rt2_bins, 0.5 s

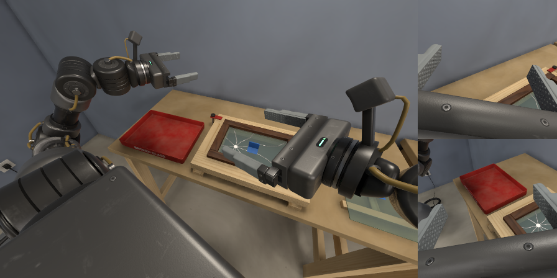R 322 115 332, 18 94 -29, 98 -14 14, 110. L 475 431 328, 95 -32 -7, -32 -92 -21, 110. Base. Head 38 46. Camera 114 50 525, 55 43 -72, 62 -79 0

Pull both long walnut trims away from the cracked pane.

0 128 128 128 128 128 128 0 129 128 129 128 128 128 0 128 128 173 128 128
